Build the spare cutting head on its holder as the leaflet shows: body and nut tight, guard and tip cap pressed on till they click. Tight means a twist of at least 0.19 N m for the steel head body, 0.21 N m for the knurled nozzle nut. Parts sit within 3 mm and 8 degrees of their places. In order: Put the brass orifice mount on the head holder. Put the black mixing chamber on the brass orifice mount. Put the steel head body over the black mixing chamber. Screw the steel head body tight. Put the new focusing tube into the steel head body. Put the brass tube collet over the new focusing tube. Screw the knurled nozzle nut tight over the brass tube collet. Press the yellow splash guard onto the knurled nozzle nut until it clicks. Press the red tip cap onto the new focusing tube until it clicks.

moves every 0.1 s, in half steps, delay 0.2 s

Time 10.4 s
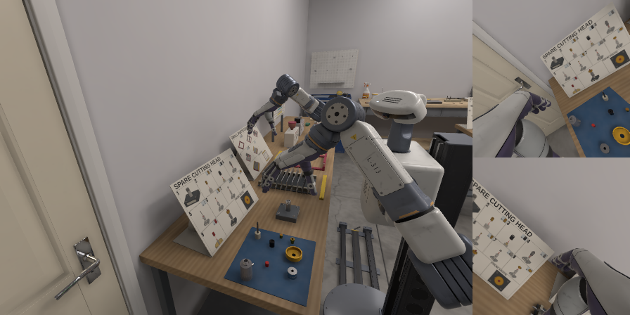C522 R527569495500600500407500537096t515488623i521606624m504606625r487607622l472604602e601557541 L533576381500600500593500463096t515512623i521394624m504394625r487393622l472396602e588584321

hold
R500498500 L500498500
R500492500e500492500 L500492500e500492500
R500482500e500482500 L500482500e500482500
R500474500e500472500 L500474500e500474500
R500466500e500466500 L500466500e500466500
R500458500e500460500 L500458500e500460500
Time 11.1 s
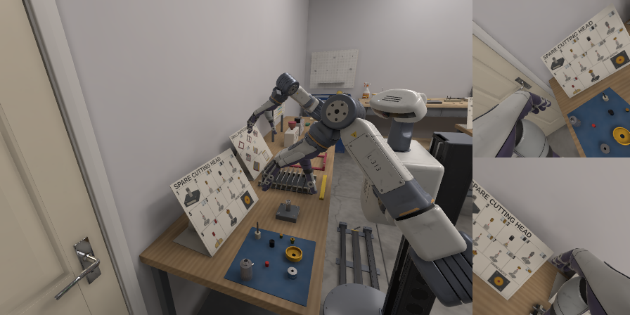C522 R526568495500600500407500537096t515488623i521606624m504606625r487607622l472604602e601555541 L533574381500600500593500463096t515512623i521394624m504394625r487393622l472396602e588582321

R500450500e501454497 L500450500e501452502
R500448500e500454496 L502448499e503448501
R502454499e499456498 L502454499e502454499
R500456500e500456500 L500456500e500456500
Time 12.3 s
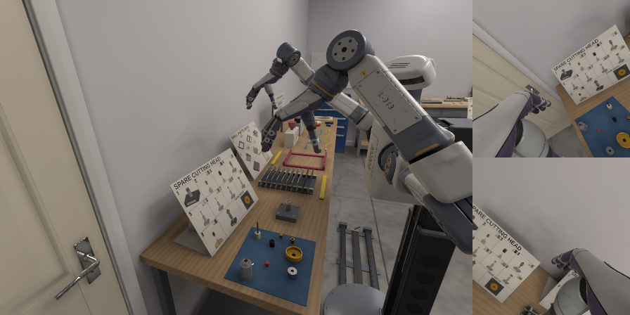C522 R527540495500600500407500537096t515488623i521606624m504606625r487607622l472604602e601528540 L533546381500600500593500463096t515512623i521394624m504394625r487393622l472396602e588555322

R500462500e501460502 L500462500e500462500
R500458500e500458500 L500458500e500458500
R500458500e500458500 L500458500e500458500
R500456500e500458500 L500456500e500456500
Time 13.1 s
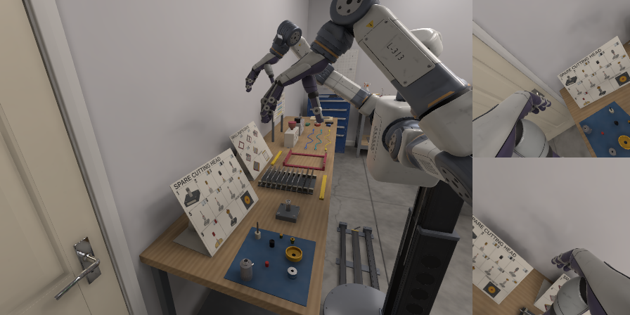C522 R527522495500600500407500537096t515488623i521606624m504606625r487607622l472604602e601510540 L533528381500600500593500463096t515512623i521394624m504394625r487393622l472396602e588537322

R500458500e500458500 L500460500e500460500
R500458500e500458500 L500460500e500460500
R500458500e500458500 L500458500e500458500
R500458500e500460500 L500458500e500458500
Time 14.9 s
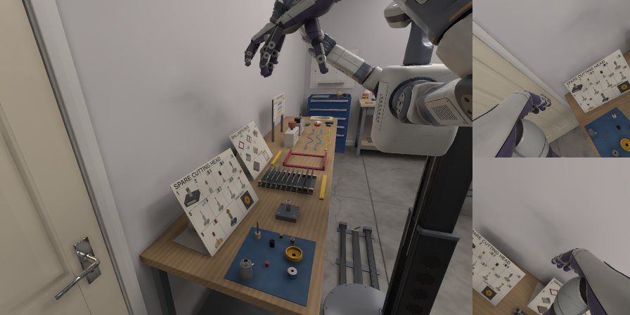C522 R527497495500600500407500537096t515488623i521606624m504606625r487607622l472604602e601485541 L533503381500600500593500463096t515512623i521394624m504394625r487393622l472396602e588512321

Li495500500m502551453r502559458l507562483
Lm502530457r502538446l506552457
Lr502513462l503524456
Ll500503473
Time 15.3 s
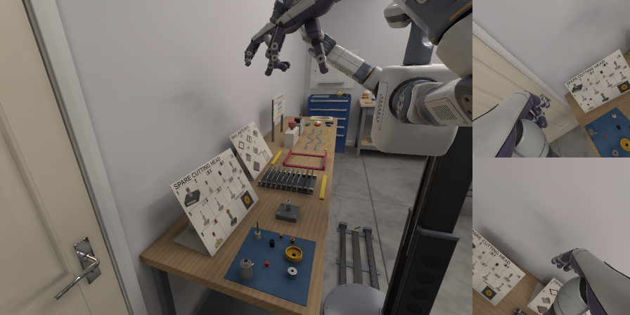C522 R527497495500600500407500537096t515488623i521606624m504606625r487607622l472604602e601485541 L533503381500600500593500463076t515512623i516395624m505447600r488447605l476437606e588512321

Lr500500496l500500493
Lm500500499l501500498
L497504499l501500498
L492518492499504498500l501500498
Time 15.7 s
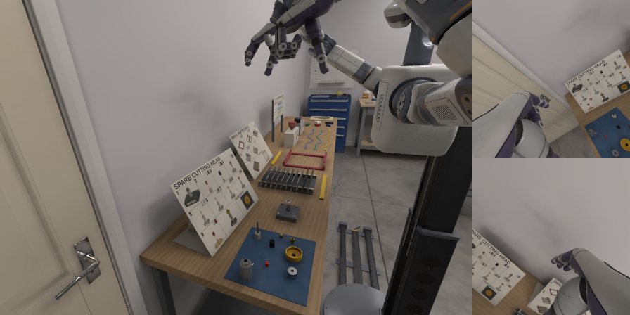C522 R527497495500600500407500537096t515488623i521606624m504606625r487607622l472604602e601485541 L533503381500600500593500463072t515512623i515395624m506456575r490460567l478462562e588512321

L486538482498512495500l500500499
L478560475499518492500l500499499
L470582472499524492500
L467604475498532490500
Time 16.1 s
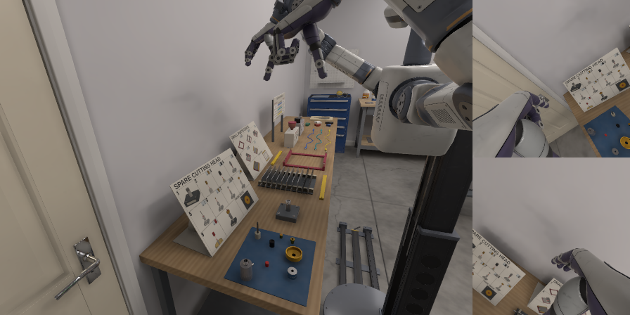C522 R527497495500600500407500537096t515488623i521606624m504606625r487607622l472604602e601485541 L532507379501600499591498459072t515512623i515395624m506456574r490460566l479462560e588515321

L468620488498540490500e484592507
L469632505499546492500e480606515
L472638530501554493500e474610526
L478642549502560495500e471608539
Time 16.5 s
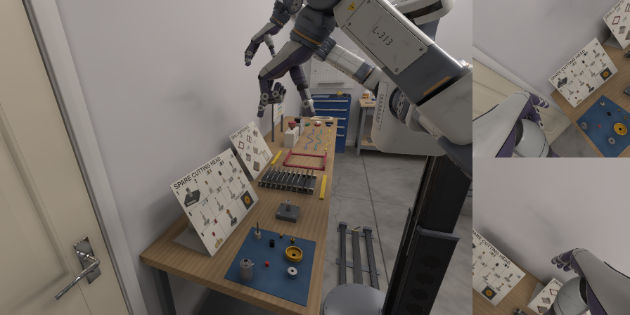C522 R527497495500600500407500537096t515488623i521606624m504606625r487607622l472604602e601485541 L526528374508600497580491440072t515512623i515395624m506456574r490460566l479461559e586533320

L484636568504564498500e469606549
L491626585505564502500e468598558
L498610595509564505500e470586561
L504592599510560507500e473574562
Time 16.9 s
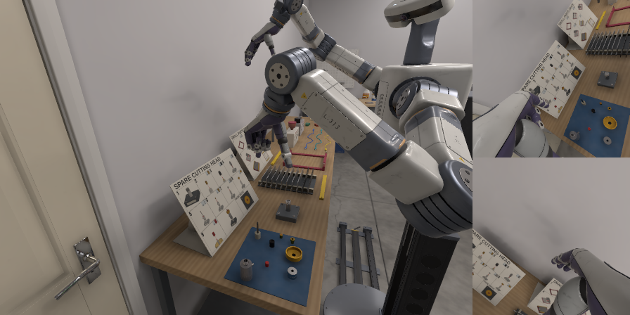C522 R527497495500600500407500537096t515488623i521606624m504606625r487607622l472604602e601485541 L521558383510599494547490412072t515512623i515395624m506456574r490460566l479461559e579556328

L508574593508552509500e477560558
L510554578508542509500e482546549
L510536559508532508500
L508522538504520505500
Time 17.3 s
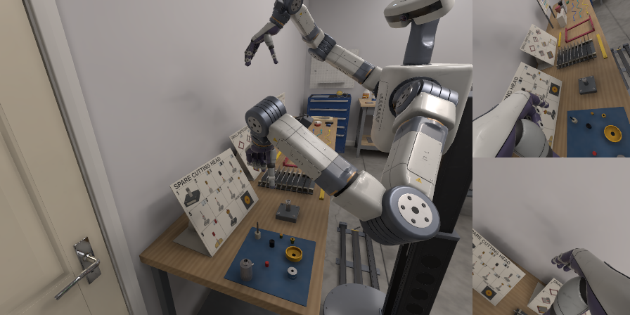C522 R527497495500600500407500537096t515488623i521606624m504606625r487607622l472604602e601484541 L521579404504600497505497400072t515512623i515395624m506456574r490460566l479461559e573572341

L503508516503508501500
hold
hold
hold
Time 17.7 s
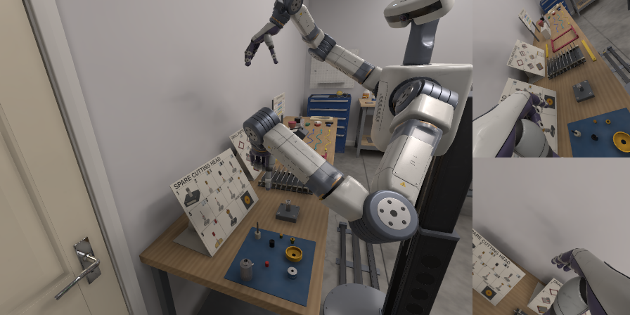C522 R527497495500600500407500537096t515488623i521606624m504606625r487607622l472604602e601485541 L522584413500600500489500401072t515512623i515395624m506456574r490460566l479461559e571576347

L500500500
L501506502t500494502i500512502
L508528508t500488502i500517502
L515552513t500489501i500516501
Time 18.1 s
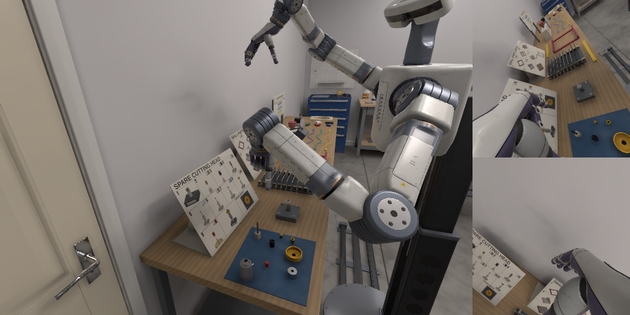C522 R527497495500600500407500537096t515488623i521606624m504606625r487607622l472604602e601485541 L522584413500600500489500401072t515512623i515395624m506456574r490460566l479461559e571576347

L519574518t500489500i500511500
L522588521t500491499i500511500
L525596522t500490500i500511500
L526598524t500489500i500512500
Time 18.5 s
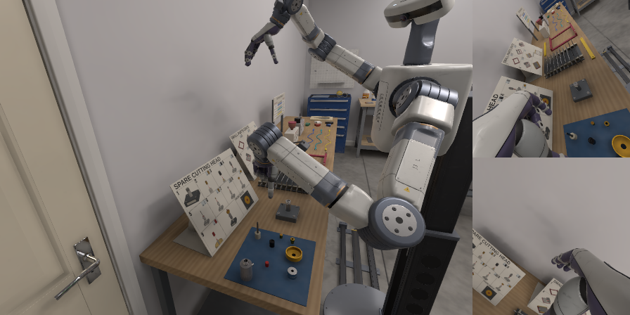C522 R527497495500600500407500537096t515488623i521606624m504606625r487607622l472604602e601485541 L525596416500600500489500401048t515498625i515415626m506456574r490460566l479461559e576580347

L524596524t500489500i500512500
L524596524t500490500i500506500e541538515
L523596523t500491500i500506500e540538517
L526598524t500490500i500504500
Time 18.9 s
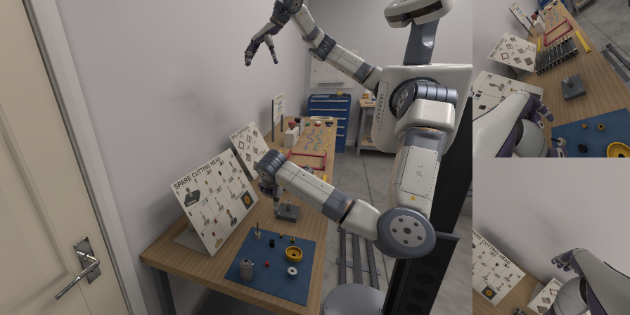C522 R527497495500600500407500537096t515488623i521606624m504606625r487607622l472604602e601485541 L530617421501600500489500401027t515485625i515429626m506456574r490460566l479461559e584588348

L523590523t500498499i500506499
L520580520t501486496i502517495m500500498r500500498l500500498
L515566513t500496499i500505499m499500500r500500499l500501500
L510550507t501486498i502511497m500500498r500500498l500500499
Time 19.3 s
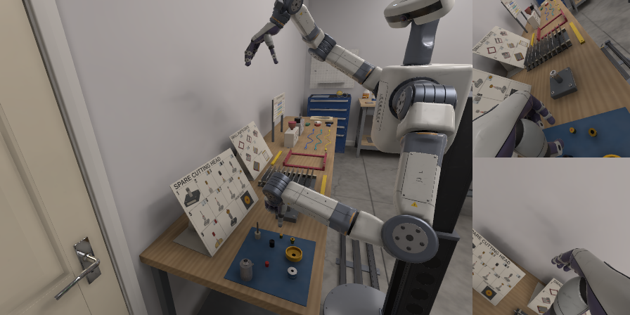C522 R527497495500600500407500537096t515488623i521606624m504606625r487607622l472604602e601485541 L535637426500600500489500401016t515476624i515435625m506456574r490460566l479461559e592595352

L503524503t499502502i498490502m500500501r500500501l500500501
L501508502
hold
hold
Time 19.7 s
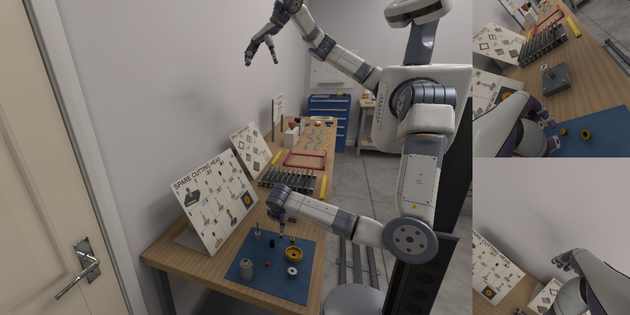C522 R527497495500600500407500537096t515488623i521606624m504606625r487607622l472604602e601485541 L537645427500600500489500401004t516468623i516441624m506456573r490460565l478461559e595598354

L500520504
L500542509t500501500
L501546508
L500534504
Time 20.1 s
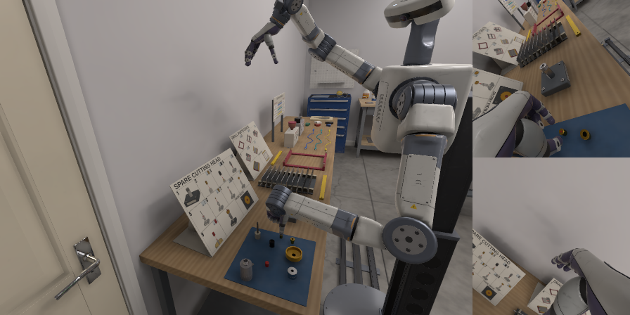C522 R527497495500600500407500537096t515488623i521606624m504606625r487607622l472604602e601485541 L537648428500600500489500401011t515472624i515434625m506456574r490460566l478461559e595598354

L500520500
hold
hold
hold
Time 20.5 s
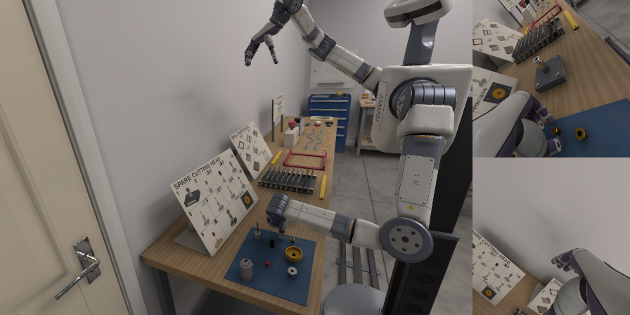C522 R527497495500600500407500537096t515488623i521606624m504606625r487607622l472604602e601485541 L537654428500600500489500401012t515472624i515434625m506456574r490460566l478461559e596600357

Lt500495500i500503500
hold
Li500503500
Lt500496500i500503500
Lt500496500i500503500
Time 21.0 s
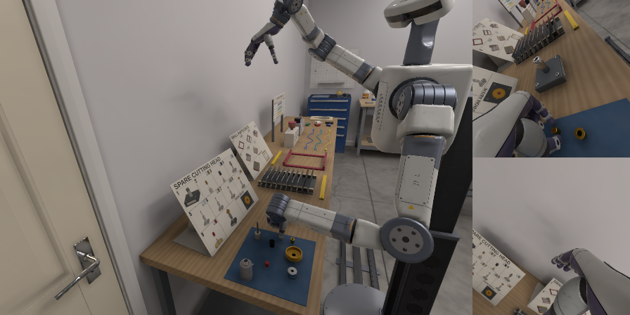C522 R527497495500600500407500537096t515488623i521606624m504606625r487607622l472604602e601485541 L537654428500600500489500401007t515468624i515437625m506456574r490460566l478461559e596600357

Lt500496500i500503500
Lt500496500i500504500
Lt500501500
Lt500497499
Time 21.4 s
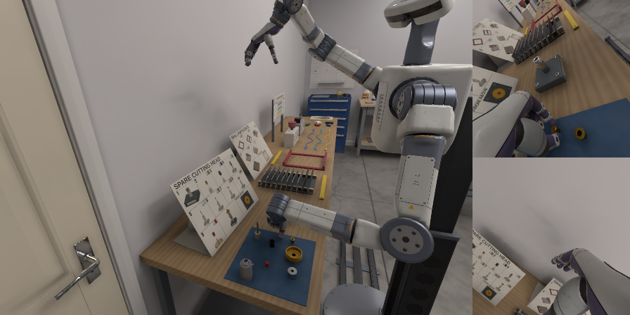C522 R527497495500600500407500537096t515488623i521606624m504606625r487607622l472604602e601485541 L537654428500600500489500401002t515465625i515439625m506456574r490460566l478461559e596600357

Lt501492497i501506498m500500497r500500497l501500498
L501490502t501490497
L502472505t501490497i501507497m500500497r500500497l501499497
L507456521m500500497r500500497l501499497
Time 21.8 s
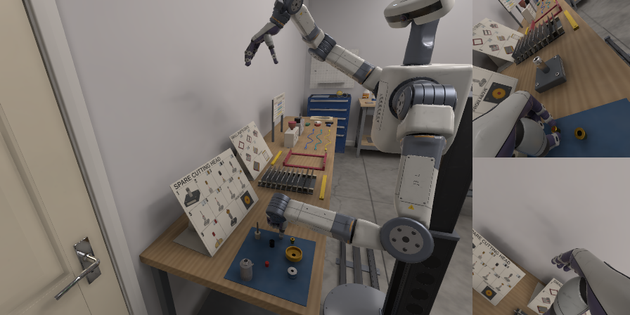C522 R527497495500600500407500537096t515488623i521606624m504606625r487607622l472604602e601485541 L537654428500600500489500401000t515464624i516441625m506456572r490460564l479461558e596600357

L517448545i501508498m500500497e496506515
L526448569m500500497r500500497l500500498
L532454582
L534458588m500500497r500499497l500500498
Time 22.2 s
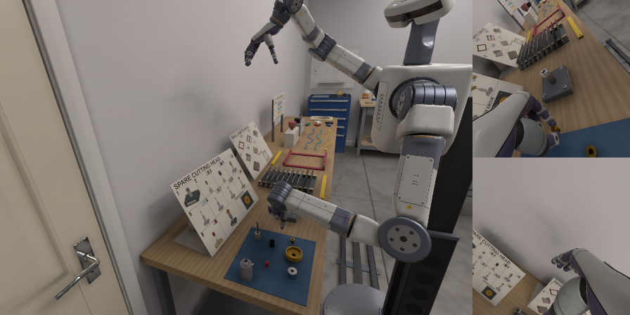C522 R527497495500600500407500537096t515488623i521606624m504606625r487607622l472604602e601485541 L540645435500600500489500401000t515463624i516441625m506456569r490460561l479460555e595600357

L533458590
L531462587m500500497r500499498l500499498
L530470579e491518559
L525484563m500499497r500499498l500499498
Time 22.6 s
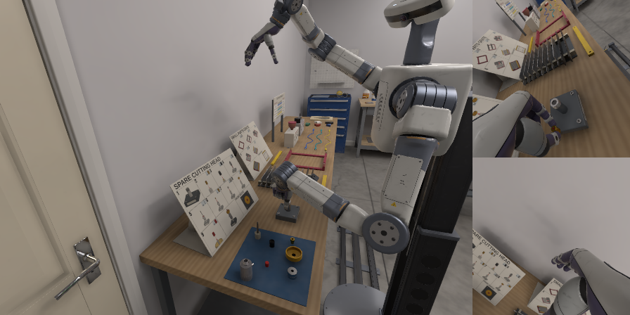C522 R527497495500600500407500537096t515488623i521606624m504606625r487607622l472604602e601485541 L547636453500600500489500401000t515463624i516441626m506456566r490459558l478460553e592603367

L517500543
L510508524
L504506509r500498499
hold
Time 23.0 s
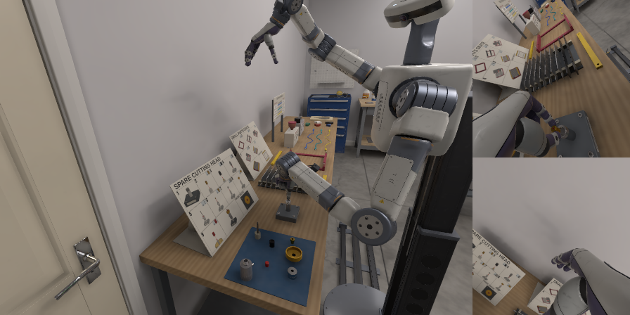C522 R527497495500600500407500537096t515488623i521606624m504606625r487607622l472604602e601485541 L551634465500600500489500401000t515463624i516441626m507455563r490458556l478459551e590606377

hold
hold
L499502498
L498506496
L499510494
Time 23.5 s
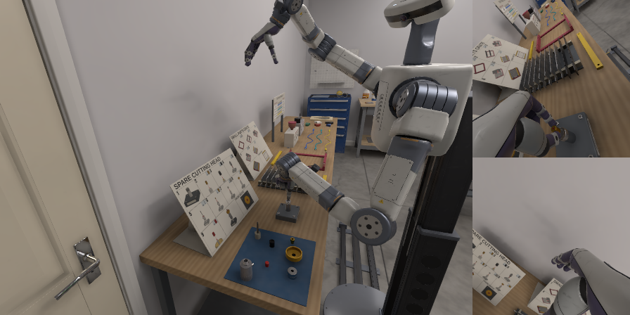C522 R527497495500600500407500537096t515488623i521606624m504606625r487607622l472604602e601485541 L552634466500600500489500401000t515463624i516441626m507455563r490457556l478459551e590606378

L500510496
L499510498
L500512500
L500510500
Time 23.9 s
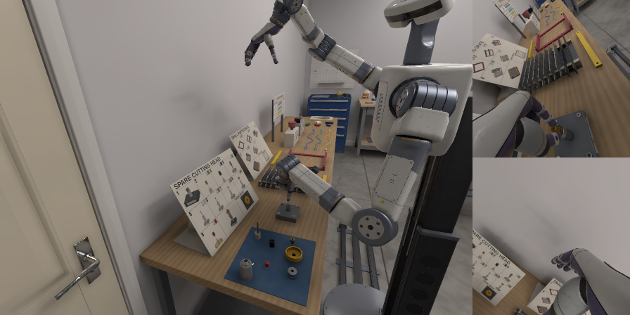C522 R527497495500600500407500537096t515488623i521606624m504606625r487607622l472604602e601485541 L551636465500600500489500401000t515463624i516441626m507455563r490457556l478459551e591606377

hold
L500498500
hold
L500500500
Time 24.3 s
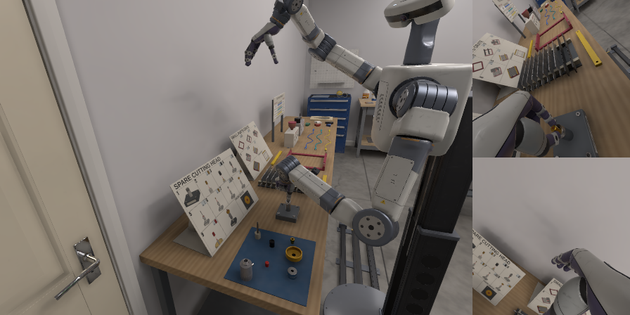C522 R527497495500600500407500537096t515488623i521606624m504606625r487607622l472604602e601485541 L551637465500600500489500401000t515463624i516441626m507455563r490457556l478459551e591607377

hold
hold
hold
Lt501496499i501505498
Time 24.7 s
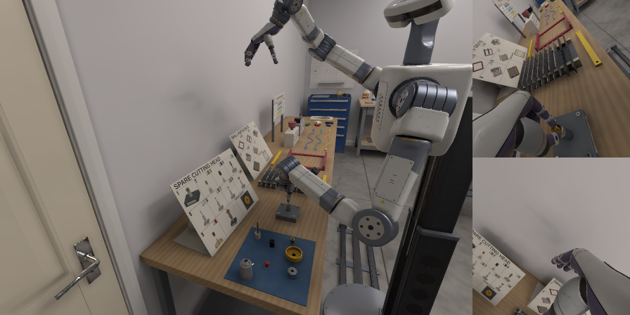C522 R527497495500600500407500537096t515488623i521606624m504606625r487607622l472604602e601485541 L551637465500600500489500401000t515463624i516441626m507455563r490457556l478459551e591607377

L500498500t500499500i500501500
Lt500502500i500498500
L499494498t500504500i499496500
L495478489t500511500i499490500m500500502r500501502l500501501
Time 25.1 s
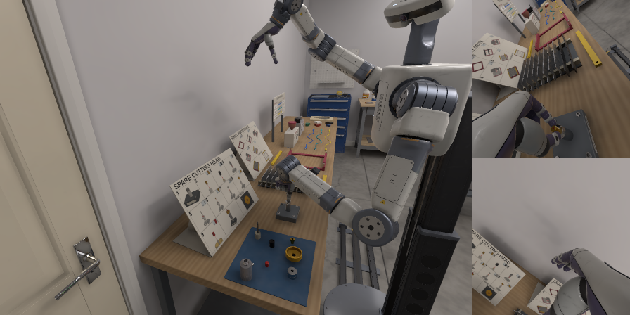C522 R527497495500600500407500537096t515488623i521606624m504606625r487607622l472604602e601485541 L551637465500600500489500401002t515464624i516440626m507455563r490457556l478459551e591607377

L487466475500498500500t500511500m500503504r500504503l501502505
L473474448500492500500i500494500m500500505r500501505l500501504
L463490425500488500500m500502505r500501504l500501503
L457504412500486500500m500500506r500500506l500500504
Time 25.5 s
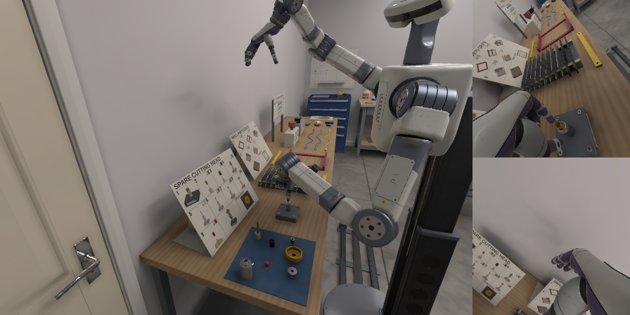C522 R527497495500600500407500537096t515488623i521606624m504606625r487607622l472604602e601485541 L549632462500600500490500400016t515474624i515430626m507457566r490459558l478460554e590605375

L454510411500484500500m500500505l501501504e517482444
L454512409500482500500i500501500m500499504r500500504l501500504e521484449
L454514411500482500500
L454516411500482500500m500500502
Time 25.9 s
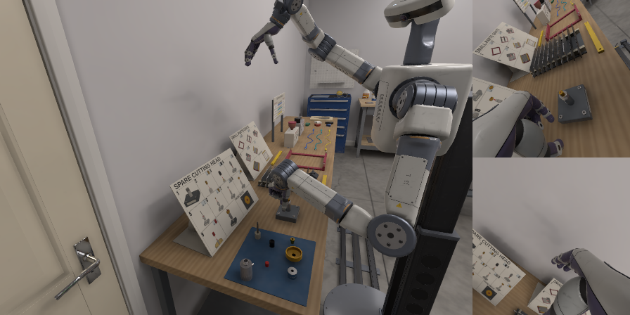C522 R527497495500600500407500537096t515488623i521606624m504606625r487607622l472604602e601485541 L540633443500600500501500400018t515476624i515430626m507457572r490460564l479461558e592602363

L458518414498484501500
L460524419498486501500
L466530432500488500500
L478538455500492500500
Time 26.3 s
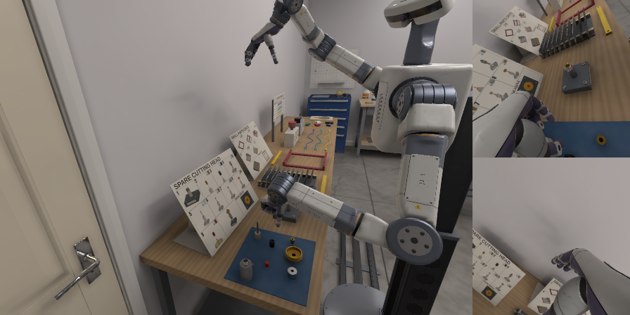C522 R527497495500600500407500537096t515488623i521606624m504606625r487607622l472604602e601485541 L531636425500600500514500401018t515476624i515430626m507457574r490459566l479461560e596598353

L489540481498496501500
L496526495
hold
hold
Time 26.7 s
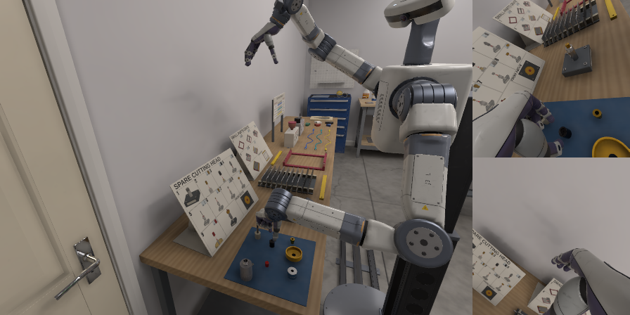C522 R527497495500600500407500537096t515488623i521606624m504606625r487607622l472604602e601485541 L527644416500600500519500402018t515476624i515430626m507457574r490459566l479461560e598596351

hold
L502522504
L501544508
L500546509e508516523
L498534505
